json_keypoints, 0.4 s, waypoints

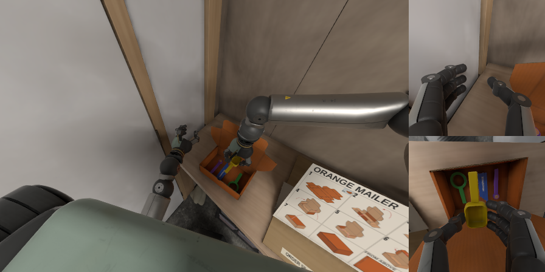R 475 -36 171, 8 4 -100, 46 89 8, 35, tips 0 -28 145, 23 25 146, 0 25 147, -23 25 147. L 559 215 196, 98 1 -19, 0 -100 -6, 39, tips 0 29 145, 23 -28 147, 0 -28 147, -23 -28 147. Base. Camera 129 20 719, 62 17 -77, 26 -97 0
{"right": {"points": [465.3, -41.3, 290.1, 462.9, -60.7, 168.6, 487.9, -11.9, 172.7], "thumb": [0.0, -27.7, 145.0], "index": [23.0, 25.3, 146.4], "middle": [0.0, 25.0, 146.9], "ring": [-23.0, 24.9, 146.6]}, "left": {"points": [440.7, 213.6, 219.1, 558.6, 185.8, 194.7, 558.4, 244.9, 198.1], "thumb": [0.0, 29.2, 144.8], "index": [23.0, -27.6, 146.7], "middle": [0.0, -27.8, 147.0], "ring": [-23.0, -27.9, 146.7]}, "base": [0.0, 0.0, 0.000]}

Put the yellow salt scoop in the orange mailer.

{"right": {"points": [474.1, -46.4, 211.3, 464.8, -71.1, 92.5, 483.8, -36.0, 90.5], "thumb": [0.0, -13.9, 141.1], "index": [23.0, 18.7, 144.7], "middle": [0.0, 16.3, 144.9], "ring": [-23.0, 17.2, 144.7]}, "left": {"points": [440.1, 214.4, 218.9, 558.1, 186.4, 194.7, 557.9, 245.7, 198.1], "index": [23.0, -28.0, 146.2], "middle": [0.0, -27.9, 146.9], "ring": [-23.0, -28.2, 146.6]}, "base": [0.0, 0.1, 0.000]}
